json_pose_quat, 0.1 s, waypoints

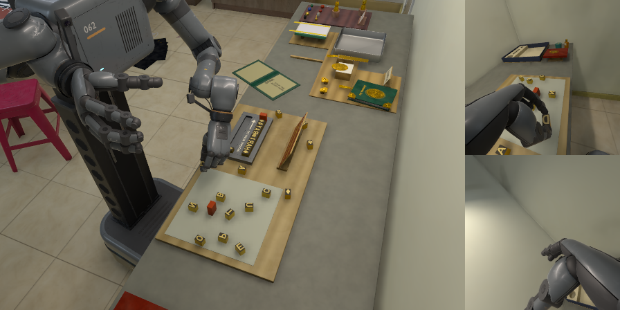R 515 -279 522, 89 43 -12, 44 -90 4, 96, tips 17 -13 122, 29 106 123, 6 107 125, -18 107 121. L 399 -35 89, -34 -21 -91, -71 70 10, 9, tips 17 -29 123, 25 -65 124, 6 -44 69, -13 -41 61. Camera 864 -556 849, -39 56 -73, 85 53 -5
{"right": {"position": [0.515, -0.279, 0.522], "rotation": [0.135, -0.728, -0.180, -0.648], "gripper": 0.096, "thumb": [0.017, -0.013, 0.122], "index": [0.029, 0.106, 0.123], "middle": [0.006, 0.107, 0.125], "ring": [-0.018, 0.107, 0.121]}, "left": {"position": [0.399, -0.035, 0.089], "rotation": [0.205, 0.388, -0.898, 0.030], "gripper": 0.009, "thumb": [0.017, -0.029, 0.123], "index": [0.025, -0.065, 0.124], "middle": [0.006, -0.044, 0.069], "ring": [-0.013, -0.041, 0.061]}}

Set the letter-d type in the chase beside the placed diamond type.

{"right": {"position": [0.514, -0.279, 0.522]}, "left": {"position": [0.398, -0.004, 0.111], "rotation": [0.199, 0.491, -0.846, 0.055], "gripper": 0.000, "thumb": [0.017, -0.031, 0.123], "index": [0.025, -0.063, 0.124], "middle": [0.006, -0.044, 0.068]}}
